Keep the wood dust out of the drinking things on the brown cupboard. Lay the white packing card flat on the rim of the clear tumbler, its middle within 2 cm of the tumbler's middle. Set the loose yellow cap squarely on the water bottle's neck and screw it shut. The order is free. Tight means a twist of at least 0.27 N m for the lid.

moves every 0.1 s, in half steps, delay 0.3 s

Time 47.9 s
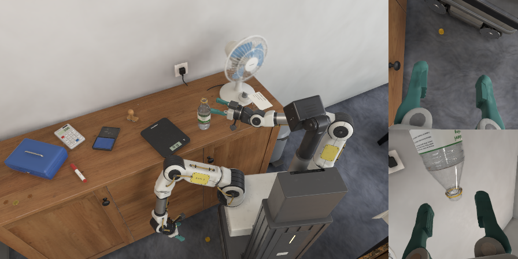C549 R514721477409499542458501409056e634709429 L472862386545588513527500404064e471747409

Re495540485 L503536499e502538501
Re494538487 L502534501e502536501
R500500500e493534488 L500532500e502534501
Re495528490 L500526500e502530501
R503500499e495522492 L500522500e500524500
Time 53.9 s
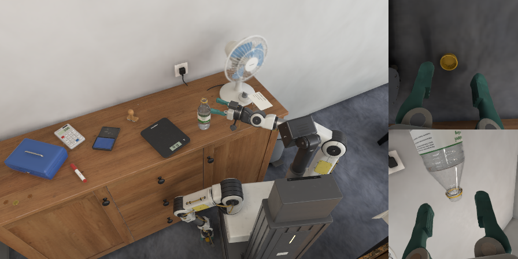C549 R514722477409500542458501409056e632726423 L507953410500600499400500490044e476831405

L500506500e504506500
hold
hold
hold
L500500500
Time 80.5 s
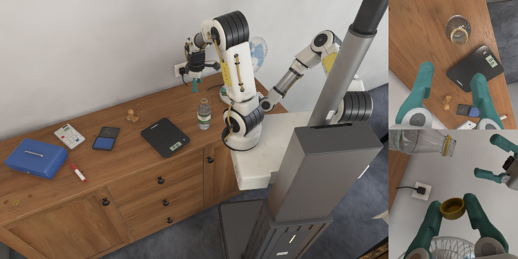C549 R523712488409499542471429436027e614648480 L495701485500600501492501400050e519603426

R479498491560502470500 L502498497500392500500
R459496486 L501496498500398500500
R443494482504500498500 L501498498500434500500
R436494481 L501498498500474500500
R435494479498500499500
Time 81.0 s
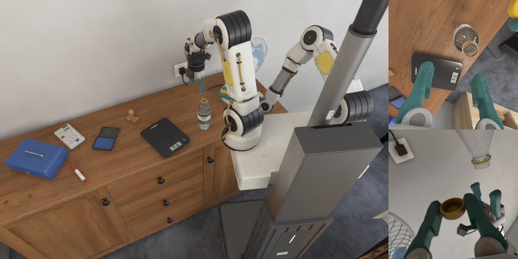C549 R520712488409500542458500409027e602642476 L495701484500600500577500436050e521603426

R438494479
R449500484498500499500
R465508487
R484506492498500499500
hold
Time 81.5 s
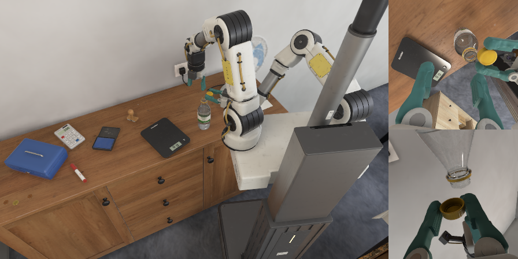C549 R504711483409500542458501409027e593646473 L495701484500600500588500452050e521603426

R501498498
hold
hold
hold
hold
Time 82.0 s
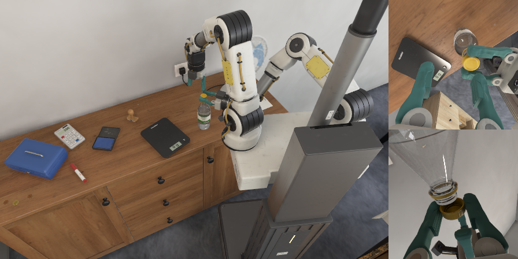C549 R500712482409501542458500409027e591647473 L495701484500600500588500452050e521603426

L506498499
hold
hold
R502498497
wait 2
R503500499
R504504500
R507508500
R507510500
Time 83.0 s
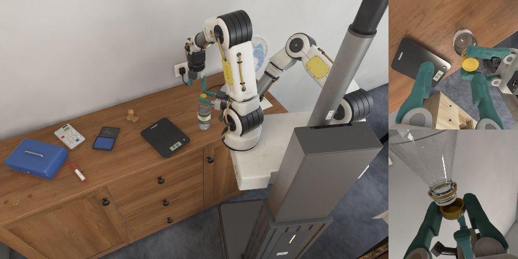C549 R500712482409501542458500409027e591647473 L495701485500600500588500452050e521603426

R504508500
R503508499
R503508499
R503508499
R504508498
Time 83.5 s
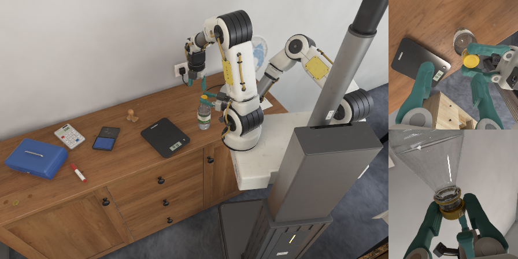C549 R501715483409501542458500409027e591649473 L495701485500600500588500452050e521603426

R502506497
R501498498
hold
hold
hold
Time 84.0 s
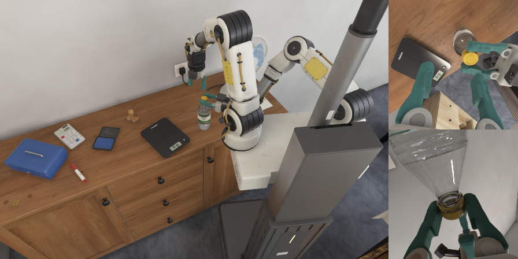C549 R501716483409501542458501409027e590650473 L496701484500600500588500452050e521603426

R504498498
hold
R502498497500500500525
hold
hold
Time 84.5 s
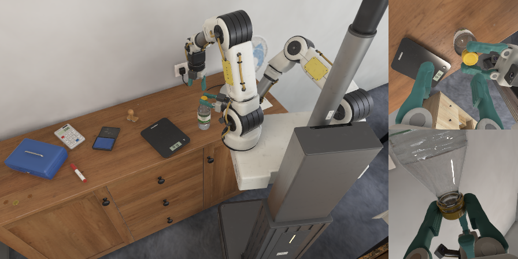C549 R501716483409501542458501409027e590650473 L495701485500600500588500452050e521603426

hold
hold
R503498499
hold
hold
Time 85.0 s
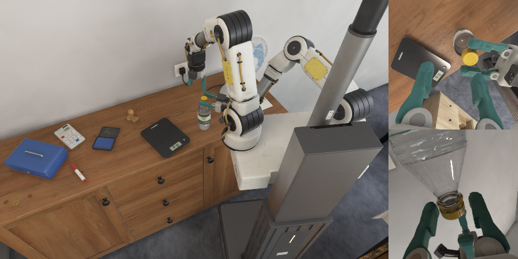C549 R501716482409501542458501409052e590650473 L495701485500600500588500452050e521603426

hold
hold
R501500498 L505500496
R497512501 L516510494
R494524501501498503500 L526520488
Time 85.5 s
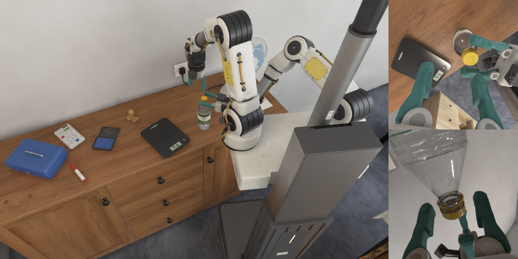C549 R501716483409501542458501409052e590650473 L495701485500600500588500452050e521603426

R494530501 L535528487
R494528501 L533530486499500502497
R497516501 L526528488
L516524494
L508514495
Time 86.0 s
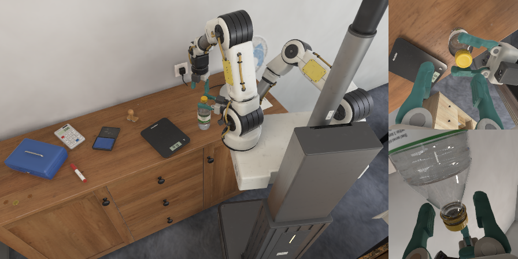C549 R500721483409500541459500409052e588656473 L500706483500600500588500452050e522603427

hold
hold
R502498497500500500460
R502498497500500500460
R501498498500500500460
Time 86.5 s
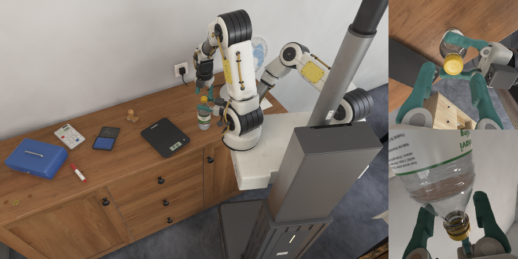C549 R499723484409500541459500409052e588657473 L503710482500600500588500452047e522603429

hold
R503498499500500500460
R504498498500500500472
hold
hold
hold
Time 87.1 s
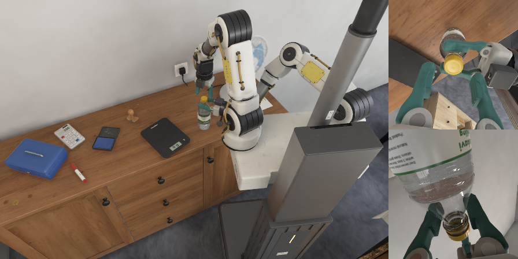C549 R499722483409500541459500409026e588656473 L503710482500600500588500452047e522603429

hold
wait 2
L504512498
L504526498501498498494
L503530499
L501524498500500500500
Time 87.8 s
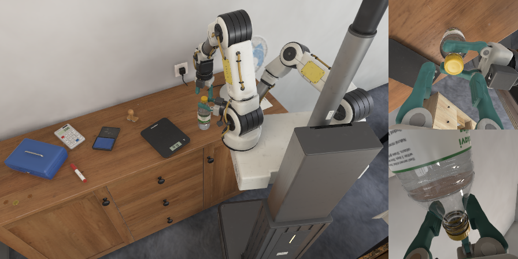C549 R499722483409500541459500409025e588656473 L503711482500600500588500452047e522604429

hold
L504502498
hold
hold
L501498498500500500484
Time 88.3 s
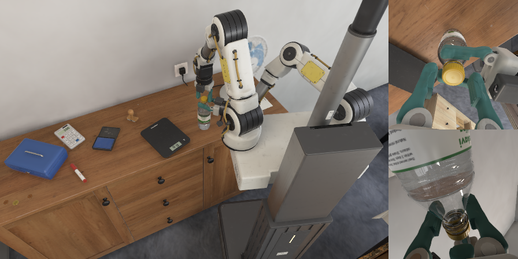C549 R499722484409500541459500409025e588656473 L503717482500600500588500452041e520605433

hold
hold
hold
L502498497500500500494
hold
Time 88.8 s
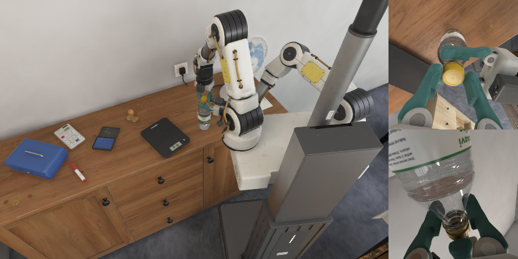C549 R499722483409500541459500409025e588656473 L503717482500600500588500452029e520605433

hold
hold
hold
hold
L501500498500512500500
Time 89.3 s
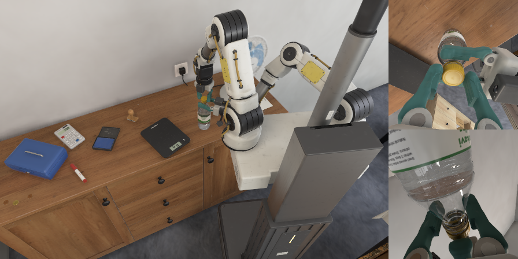C549 R499722483409500541459500409025e588656473 L503717482500600500588500452029e520605433

L501502498500534500500
L501504498500564500500
L501504498500592500500
L501504498500608500490
R504502498500500500500 L501504498500614500500
L502502497501616498500
L502502497501616498500
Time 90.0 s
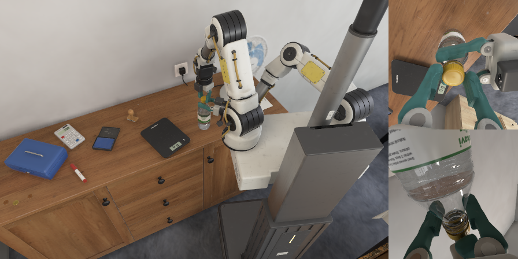C549 R499722483409500541459500409025e588656473 L503717482500600500554500416028e518605432

L501504498501614498500
L503504499500616500500
L503504499501616498500
L501502498501616498500
L501502498501616498500
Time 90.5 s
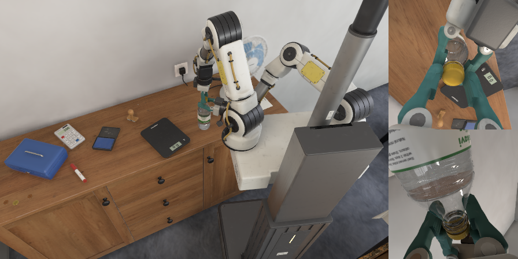C549 R499722483409500541459500409025e588656473 L503717481500600500458500409028e515606431

L503502499501616498500
L504504498501616498500
L504504498501616498500
L502502497499616497500
L502502497499616497500
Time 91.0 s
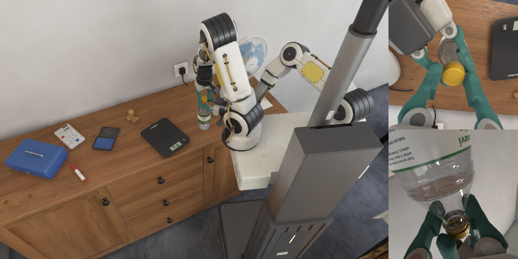C549 R499722484409500541459500409024e588656473 L503717482499600500401499489028e510607429

L504504498499616497500
L504504498499614497500
L504504498499616497500
L504502498498616499500
L504502498498610499500
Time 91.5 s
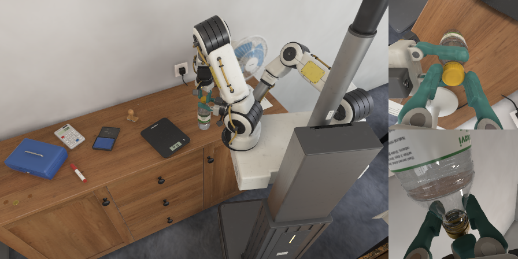C549 R499722484409500541459500409024e588656473 L503717482499600500438499579028e505608427

L502502497498594499500
L502504497498578499500
L502504497498560499500
L502504497498544499500
L502502497498534499500
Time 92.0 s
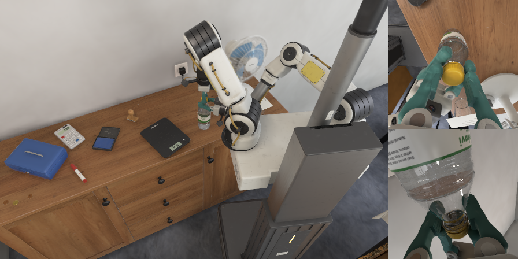C549 R499722483409500541459500409024e588656473 L503717482500600501518499598028e500610425

L502502497499528502500
L502504497499524502500
L502504497500518500500
hold
L501504498497506501500
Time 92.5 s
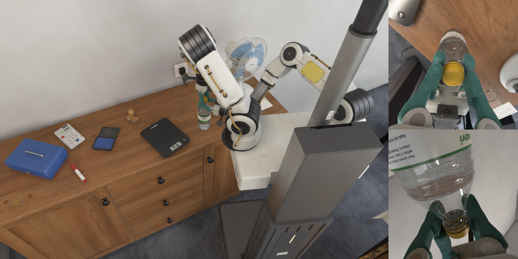C549 R499722484409500542458500409024e588656473 L503717482500600501554499584028e497612424

hold
hold
R501498498500500500500 L501498498500500500500
hold
hold
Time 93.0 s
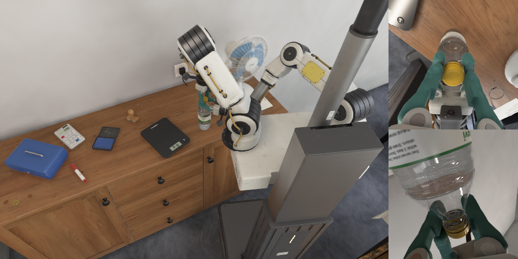C549 R499722484409499542458500409022e588656473 L503717482500600500560500580028e496612424

hold
hold
R503498499
hold
hold
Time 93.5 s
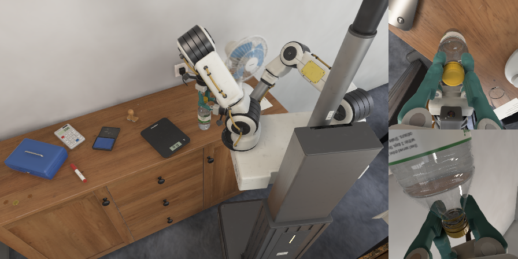C549 R499721484409499542458500409020e588656473 L503717481501600500560499580028e496612424

hold
R503498499
hold
hold
hold
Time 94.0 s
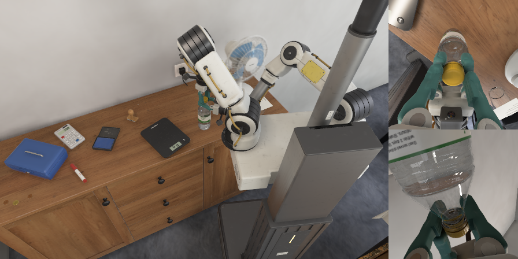C549 R499721484409499542458500409018e588655473 L503717482501600500560500580028e496612424

R502498497500500500537 L502498497500500500524
hold
hold
hold
R503498499 L503498499
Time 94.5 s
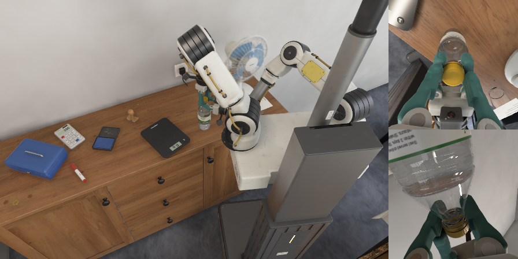C549 R499721484409500542458500409018e588655473 L503717482501600500560500580028e496612424

hold
hold
hold
hold
hold
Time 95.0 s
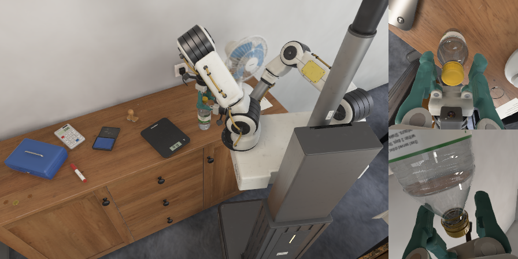C549 R499721484409500542458500409055e588655473 L503717482501600500560500580052e496612424

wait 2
R504498498 L501498498
R522504488 L499496497499502502500
R547512478500498500500 L499494497499498502500
R568514475 L501496498500466500500
R577512480500500500511 L504496498500424500500
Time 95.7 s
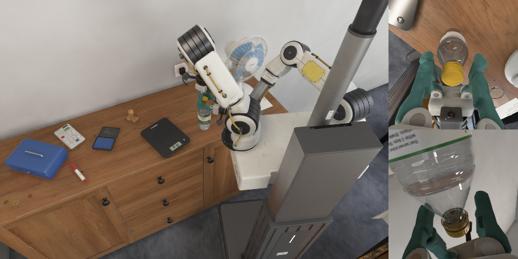C549 R499721484409500542458500409055e588655473 L503717482501600500560500580052e496612424

R584516495 L504498498500398500500
R586524510499500502516 L503498499499392502500
R574526519 L501498498499392502500
R555522518 L501498498500392500500
R533512512 L502498497500392500500
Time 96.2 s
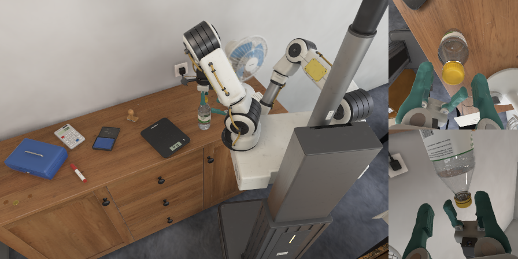C549 R519726481409500541459500409069e596655477 L503717482500600500502500600052e502609426

L502498497499392502500
L501498498499392502500
L501498498500392500500
L503498499500392500500e513498506
L504498498499392502500
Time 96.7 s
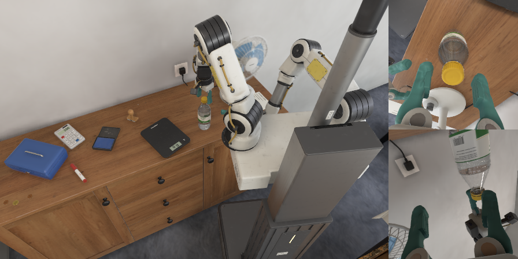C549 R527729483409500541459499409071e599656478 L503717481500600500419500558052e509607429

L501498498499392502500
L501498498500394500500
L501500498506426502500
L501502498513468506500
L501504498520494510500
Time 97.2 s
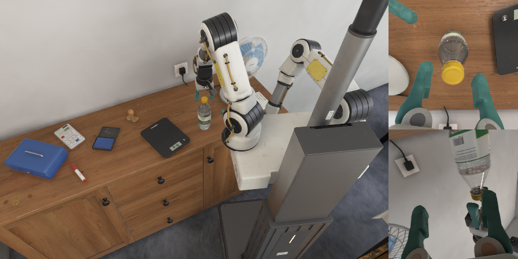C549 R526729483409500541459499409071e599656478 L503717482500600500403500476052e512606430

L500508500525500513500
L498508499528500516500
L498510499527500517500
L500508500524500515500
L502506501520500510500
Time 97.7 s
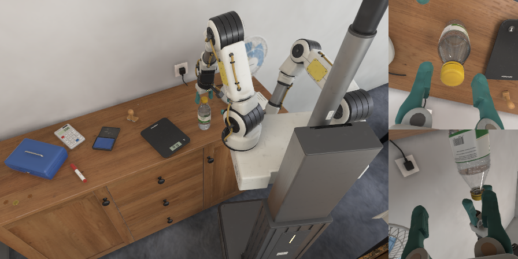C549 R526729483409500541459499409071e599656478 L503719482491598517412500453052e518604428

L502504501518502509500
L503506499515500507500
L503502499512500508500
L500498500508500505500e550506518
Le528504508
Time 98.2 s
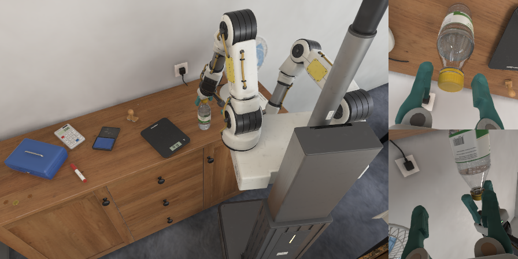C549 R526729483409500541459499409071e599656478 L503721482483593534411500454052e529604432

L498496499
hold
hold
L501498498501500503460
L503498499501500503460
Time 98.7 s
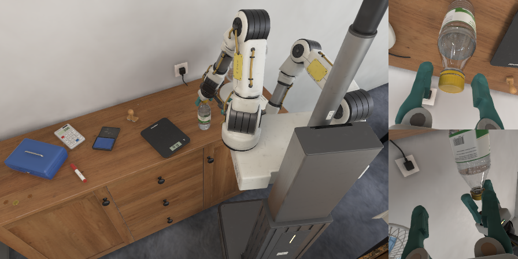C549 R527729483409500541459499409071e599656478 L502721483481591537411500454052e535605434

L503498499500500500460
L501498498500500500460
L499500497500500500474
hold
hold
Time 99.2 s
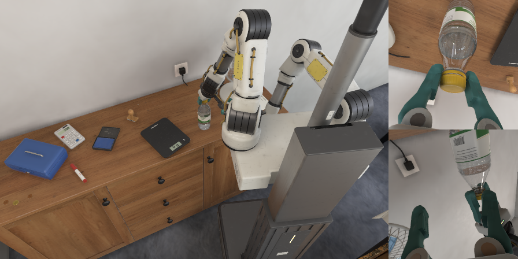C549 R527729483409500541459499409071e599656478 L502721483480591537411500454024e535605434

hold
hold
hold
L501498498
L500486500
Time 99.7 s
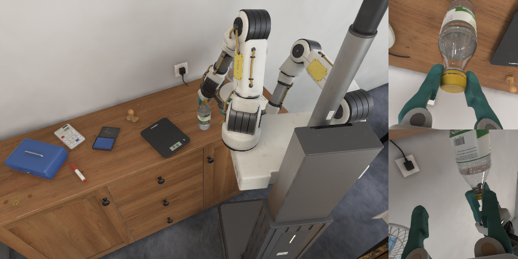C549 R527729483409500541459499409071e599656478 L502721483480591537411500454024e535605434

L495470504
L483464515
L470468524502498501500
L460478533
L448488547501496498500
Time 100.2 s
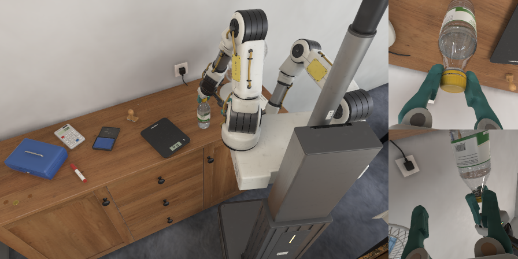C549 R527729483409500541459499409071e599656478 L501717484480591537411499454024e530603429

L435494560501496498500
L429496566503496499500
L427494565503496499500
L428494563502496501500
L428494563502496501500
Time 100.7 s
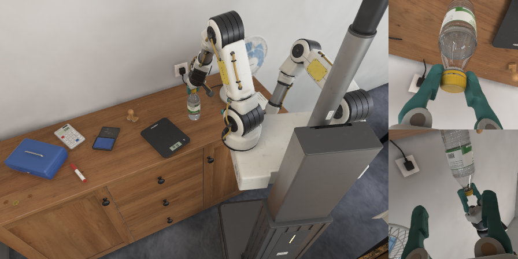C549 R527729483409500541459499409071e599656478 L488715496479591536413499451024e517605431

L428496563502496501500
L429494566502496501500
L427494565502496501500
L429494566502496501500
L428496563502496501500
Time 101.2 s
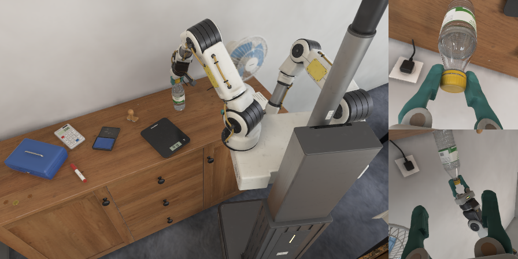C549 R526729483409500541459499409071e599656478 L467715515478591535415499448024e499618439

L435496560502496501500
L443498551502496501500
L456504543
L474514526
L490522512
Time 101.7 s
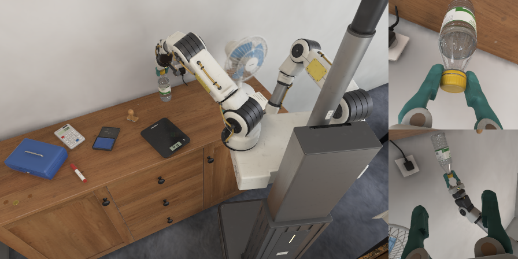C549 R526729483409500541459499409071e599656478 L449715531477591534417500445024e490634448

L501522503502500501500
L504516500
L504506498
L502502497499500502531
L502500497
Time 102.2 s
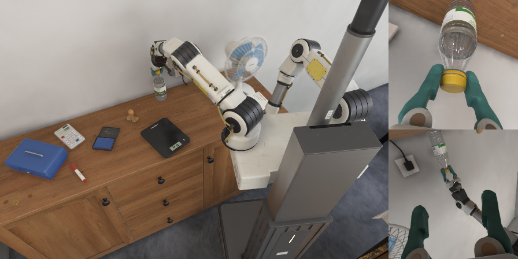C549 R526729483409500541459499409071e599656478 L445720535477591535417500444024e488641451

hold
hold
hold
L504498498
hold
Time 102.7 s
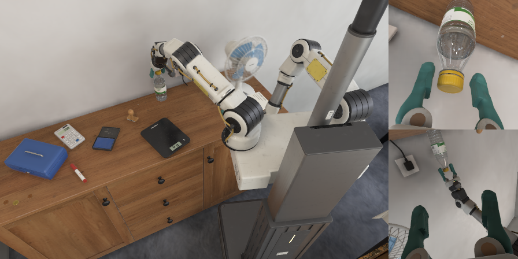C549 R526729483409500541459499409071e599656478 L445721535476591535417500444055e488642452

hold
hold
hold
L504492498
L506474494
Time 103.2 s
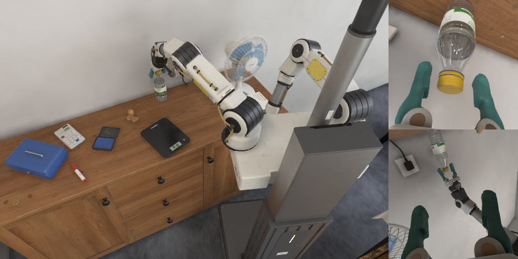C549 R526729483409500541459499409071e599656478 L445721535476591535417499444055e488642452

L508456491
L509442487
L511438483500500500507
L512432481
L516428479500500500513e507458471
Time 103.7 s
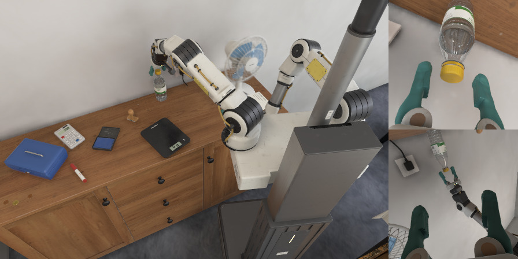C549 R526729483409500541459499409071e599656478 L446714533476591535417499444055e490637449

L517424478
L517428478500500500511
L514438483
L511454486
L507474493
